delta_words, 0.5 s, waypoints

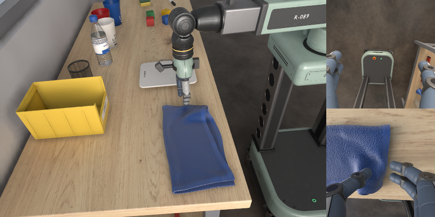R 24 523 627, 0 100 -5, -7 5 100, 30, tips 0 -24 145, 12 23 146, -12 23 146. L 671 386 225, 0 100 0, -100 0 -3, 126, tips 0 75 145, 12 -74 147, -12 -74 147. Camera 1486, -6 67 74, 100 9 0

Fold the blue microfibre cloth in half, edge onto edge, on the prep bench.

R right 6 up 12 near 1 tipaway 1 cw 2 open 6t500494500i500506500m500506500 L right 0
